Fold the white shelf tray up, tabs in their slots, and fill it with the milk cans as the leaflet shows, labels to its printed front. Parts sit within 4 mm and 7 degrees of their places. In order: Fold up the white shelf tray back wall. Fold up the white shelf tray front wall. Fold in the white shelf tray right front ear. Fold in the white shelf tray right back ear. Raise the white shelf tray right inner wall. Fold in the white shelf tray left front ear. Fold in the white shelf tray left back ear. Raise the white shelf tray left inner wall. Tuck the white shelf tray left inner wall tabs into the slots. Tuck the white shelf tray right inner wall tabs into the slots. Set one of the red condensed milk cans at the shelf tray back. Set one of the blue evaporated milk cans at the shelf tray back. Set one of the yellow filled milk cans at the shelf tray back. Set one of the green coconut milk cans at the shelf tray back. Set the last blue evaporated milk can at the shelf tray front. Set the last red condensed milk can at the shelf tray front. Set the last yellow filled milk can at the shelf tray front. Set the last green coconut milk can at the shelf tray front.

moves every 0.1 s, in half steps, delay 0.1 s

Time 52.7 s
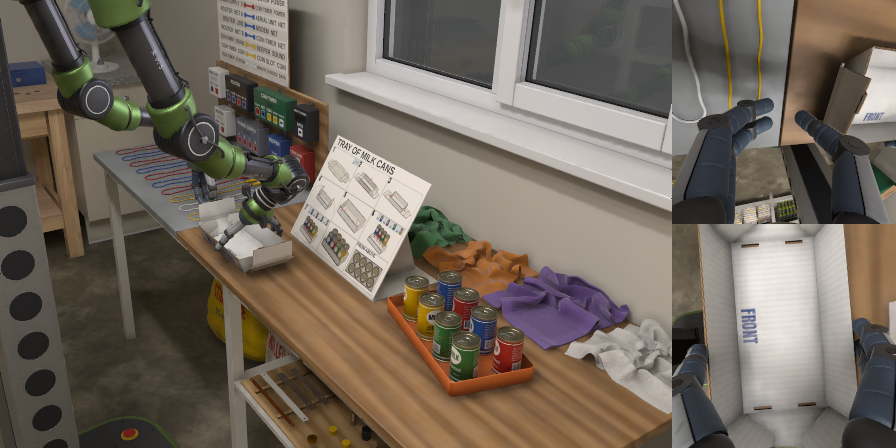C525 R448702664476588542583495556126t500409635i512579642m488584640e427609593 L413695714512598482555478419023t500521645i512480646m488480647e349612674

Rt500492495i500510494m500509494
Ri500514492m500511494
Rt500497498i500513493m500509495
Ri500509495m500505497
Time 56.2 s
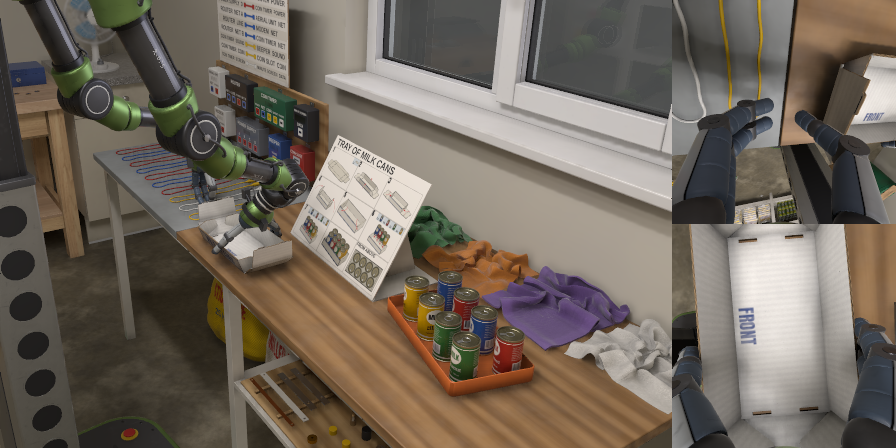C525 R448704664476588542583495556126t500404632i512577644m488580642e428609594 L413695714512598482555478419023t500521645i512480646m488480647e349612674

Rt500503502
R498496499i500498502
R498496499t500506503i500495503m500495503
Rt500506503i500494503m500494503
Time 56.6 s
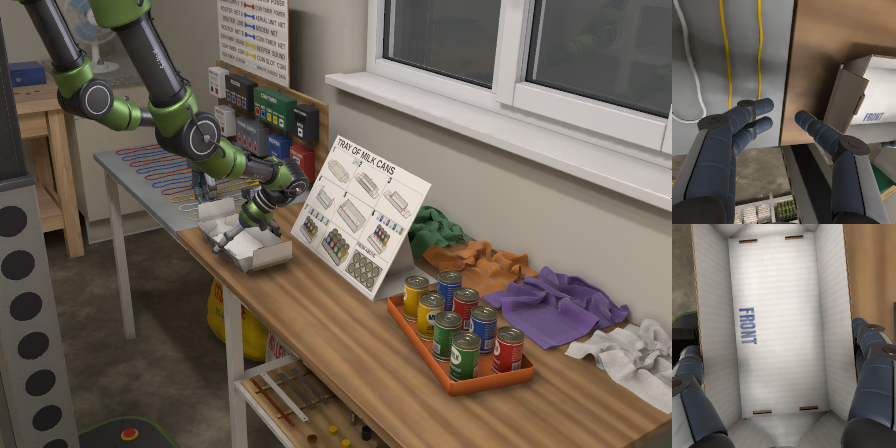C525 R448703664476588542583495556126t500406633i512577645m488579643e427609594 L413695714512598482555478419023t500521645i512480646m488480647e349612674

R498496499t500505503i500493503m500494503
Rt500505503i500493503m500493503
R500496498t500506504i500492503m500493503
Rt500509505i500490503m500491504
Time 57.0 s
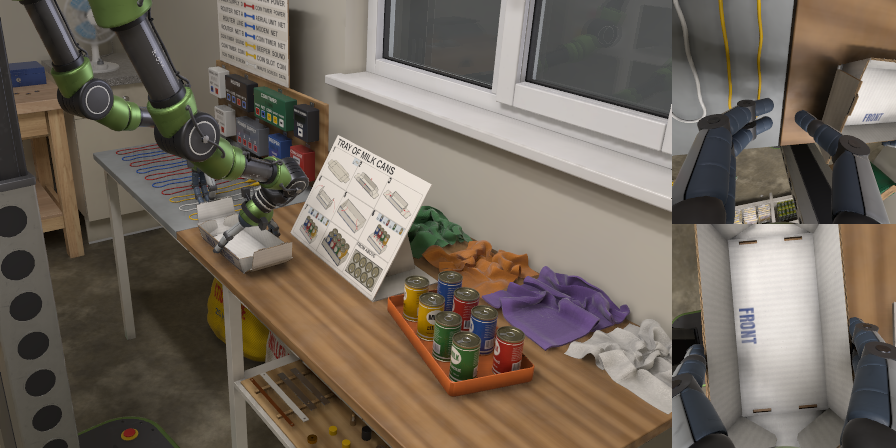C525 R447703664476588542583495556126t500410635i512573647m488575645e427609593 L413695714512598482555478419023t500521645i512480646m488480647e349612674

Rt500509505m500491504
R498500499t500509505i500491503m500492504
Rt500508504i500492502m500493502
Rm500493502
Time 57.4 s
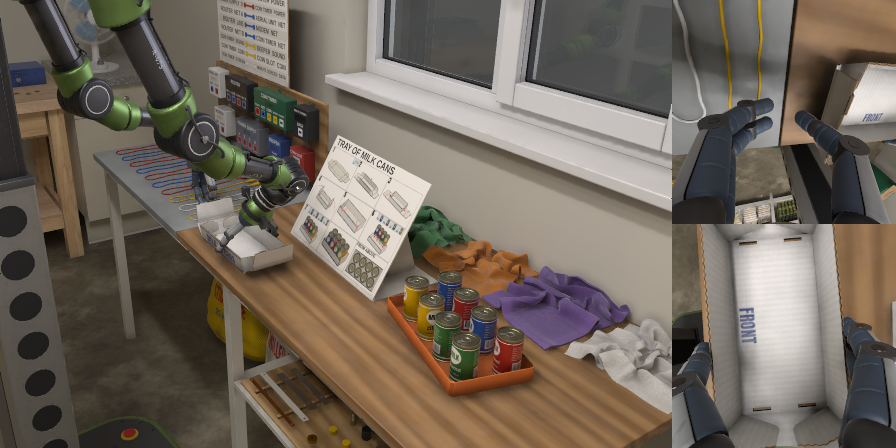C525 R448702664476588542583495556126t500416639i512567649m488570648e427609593 L413695714512598482555478419023t500521645i512480646m488480647e349611674

Ri500493501
Rt500505503
Rt500505503
Ri500494501
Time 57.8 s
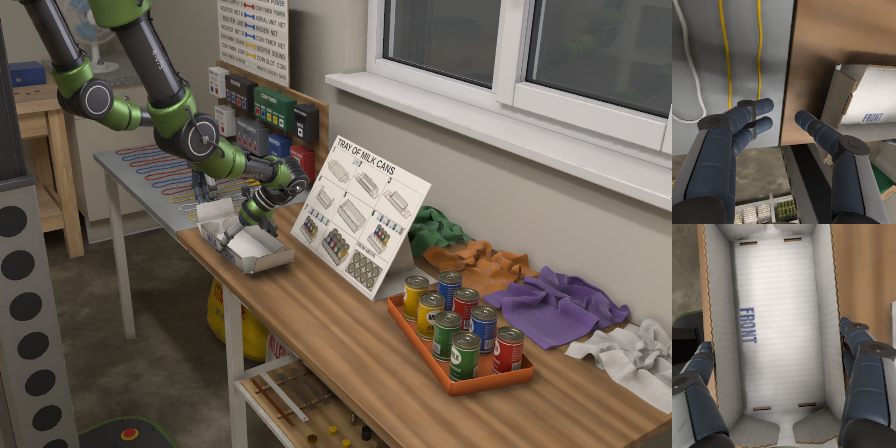C525 R448702664476588542583496556126t500417640i512564649m488567649e427609593 L413695714512598482555478419023t500521645i512480646m488480647e349611674

Rt500506503m500495501
Ri500494501
Ri500493502
hold
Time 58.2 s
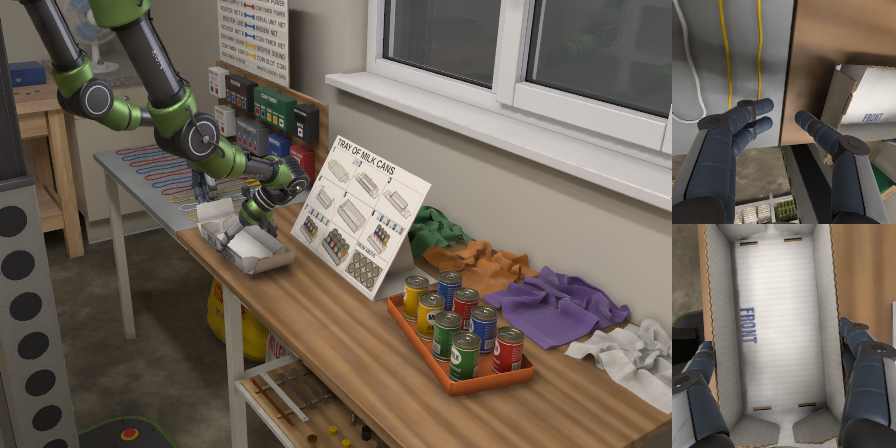C525 R448702664476588542583496556126t500418640i512563649m488565649e427609594 L413695714512598482555478419023t500521645i512480646m488480647e349611674

hold
L506494480500498498500
Ri500493501 L515490458497498497500
L527488440490498494500
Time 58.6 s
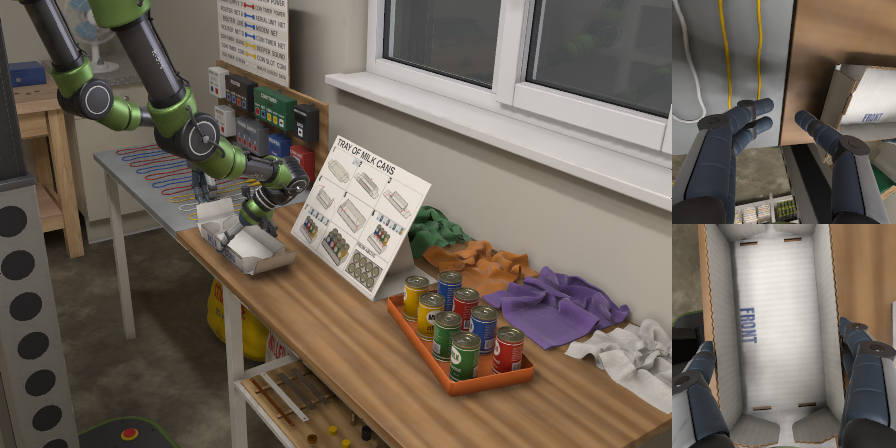C525 R448702664476588542583496556126t500418640i512563649m488564649e427609593 L413695713513597481555478420023t500521645i512480646m488480647e348612672

Rt500504502i500493501 L534488436485500489500
L537496440478500485500
L535506447475500483500
Ri500493502 L531514456477500483500
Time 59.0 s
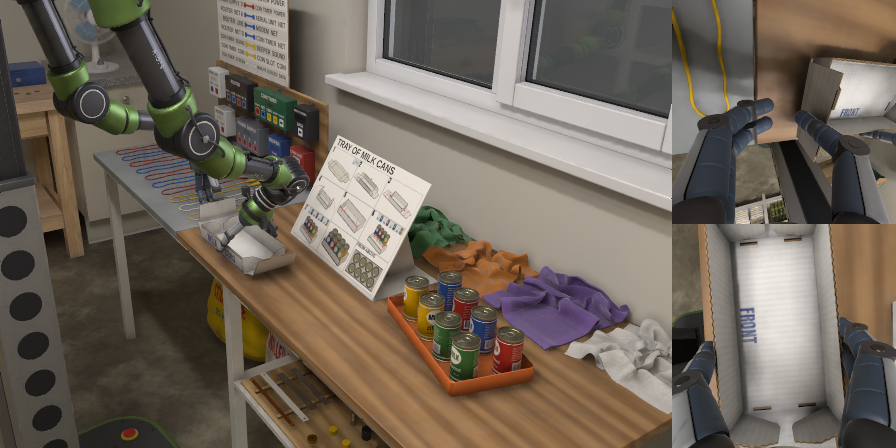C525 R448702664476588542583496556126t500418640i512562649m488564649e427609594 L419694703518594473554467422023t500521645i512480646m488480647e349612671

L524518463482500486500
L518522471t500501501
Ri500492501 L511526479
L507526486498500499500
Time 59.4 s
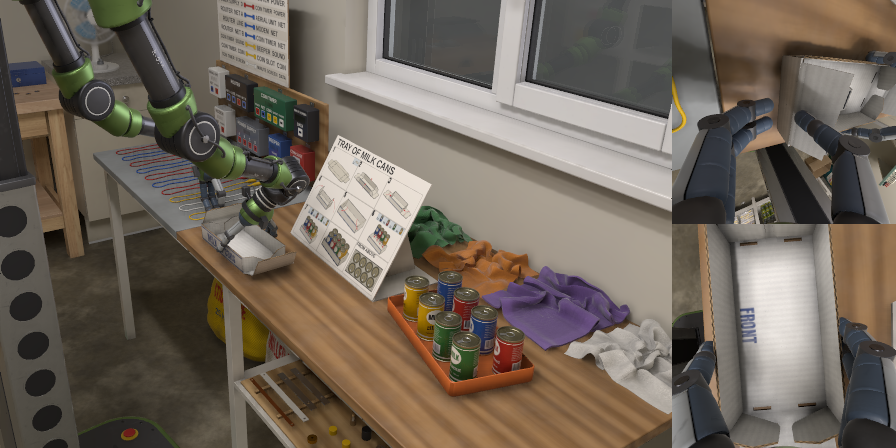C525 R448702664476588542583496556126t500418640i512562649m488564649e427609594 L423697697525590464551456426022t500520645i512480646m488480647e352611673

L504526489
L507520486503500503500t500503501
L510512481508500506500
L513506476515500513500
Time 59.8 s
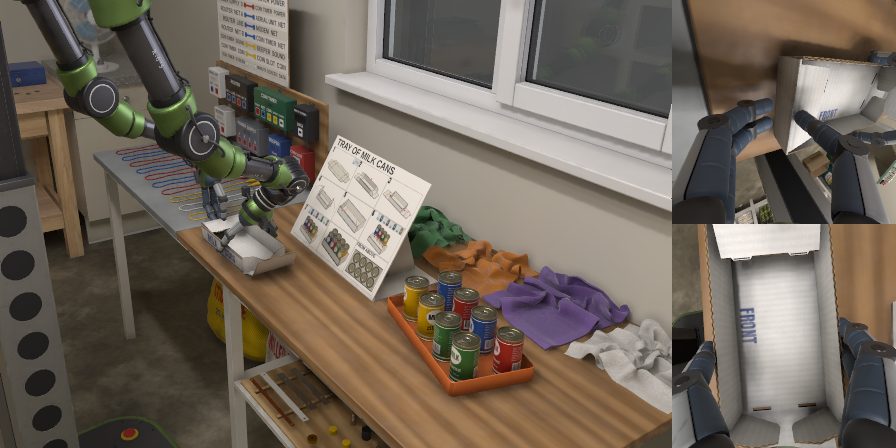C525 R448702664476588542583496556126t500418640i512562649m488564649e427609594 L425700695525590464551456426024t500522646i512480646m488480647e353611674

L512504474525500517500
L509506479530500522500
L506512482534500523500
L505516488534500523500t500500501
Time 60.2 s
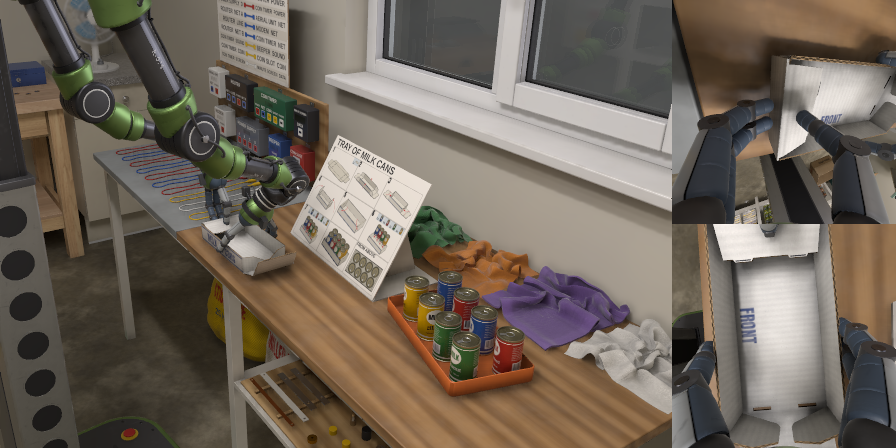C525 R448702664476588542583496556126t500418640i512562649m488564649e427609594 L427701692516595475554470421025t500522646i512480646m488480647e351613667

L504522491536500522500t500499500
L501524494532498521500
L501526496527498518500
L500520498519500512500
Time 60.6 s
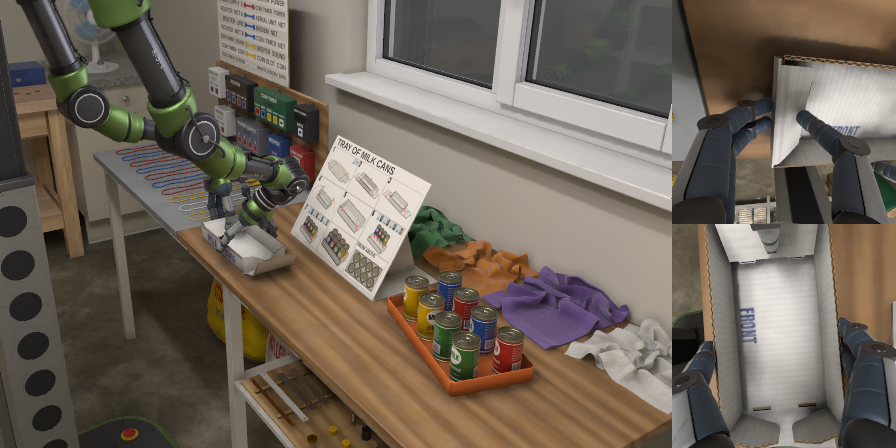C525 R448702664476588542583496556126t500418640i512562649m488564649e427609594 L427704691504600493557492418025t500522646i512480647m488480647e351613663

L498512500512500507500t500498500
L498504500
hold
hold
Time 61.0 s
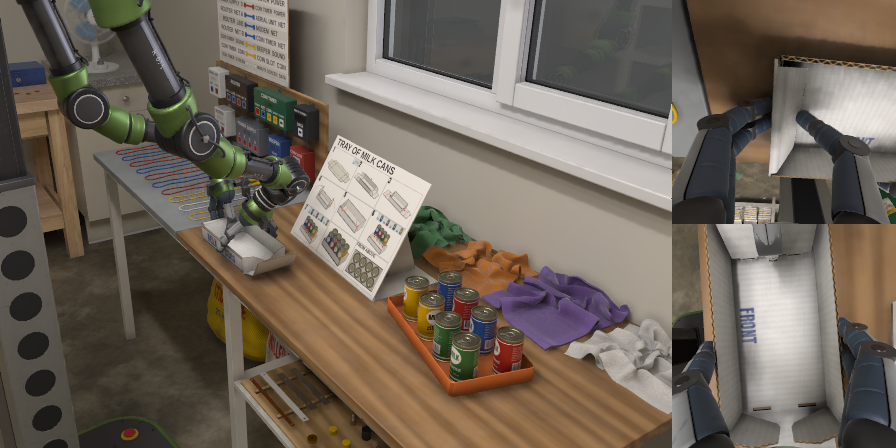C525 R448702664476588542583496556126t500418640i512562649m488564649e427609594 L427706691500600500557500418024t500522646i512480647m488480647e352613663

L496500501i500502500m500503500
L495500503i500505500m500506500
L493500506
L492500508i500505500m500501500
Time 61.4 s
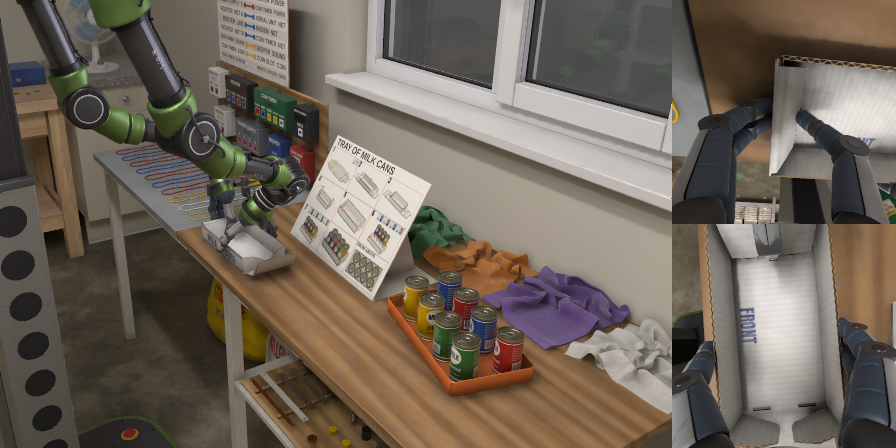C525 R448702664476588542583496556126t500418640i512562649m488564649e427609594 L427706691500600500557500418022t500522646i512482647m488482647e351613663

Li500505500
L495500505t500498499i500505500
L497504503502500501500t500492497i500503498m500506498
L497506503505500503500t500481493i500510495m500514495
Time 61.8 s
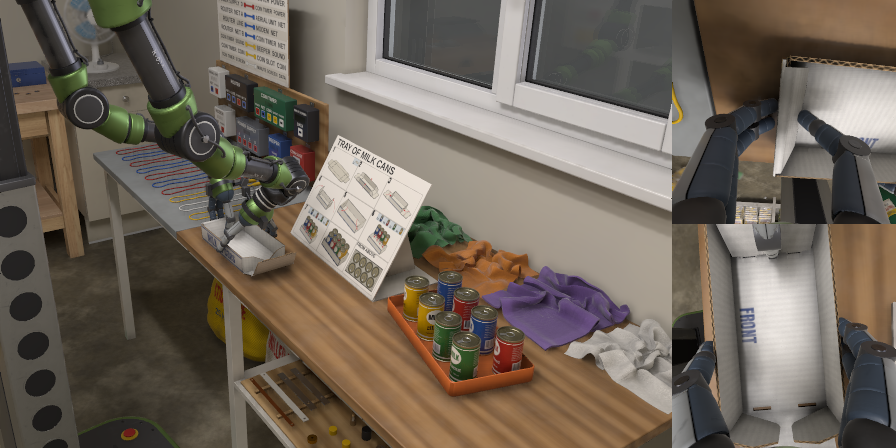C525 R447702664476588542583496556126t500418640i512562649m488564649e427609594 L426706692500600500557500418022t500524646i512486647m488483647e351613663

L498512500510500508500t500472488i500516493m500520492
L498516500517500512500t500472487i500518492m500518492
L498518499524500515500m500518492
L498518500526500516500t500476490i500518492
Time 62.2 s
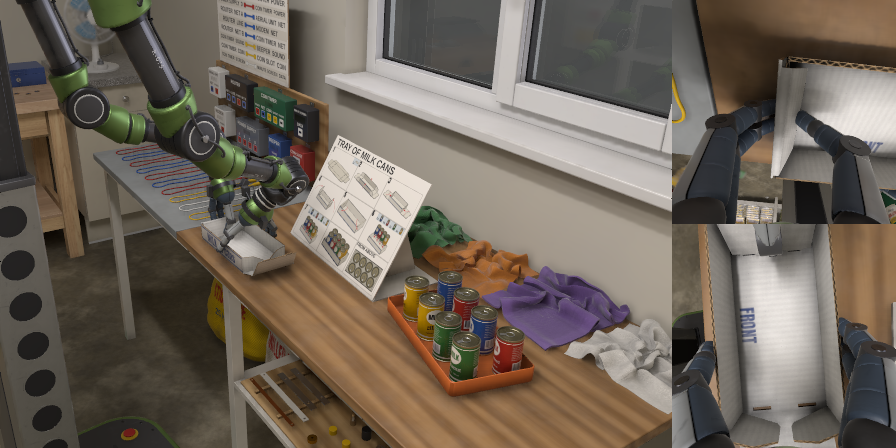C525 R447702664476588542583496556126t500419640i512562649m488564649e427609594 L426707692496600506557507418011t500517643i512488645m488488645e352613662

L500514498520500514500t500483493m500517493
Lt500486495i500516493m500516493
hold
hold
